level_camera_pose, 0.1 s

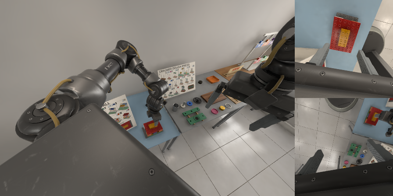R 247 256 151, 0 100 0, -78 0 62, 110. L 43 622 327, 1 100 0, 37 0 -93, 69. Base. Camera 807, 0 77 64, 100 0 0
R562564288500600500422500562110 L511655332501600500537500407069 B500500500

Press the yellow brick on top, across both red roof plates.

L511654332500600500537500407069
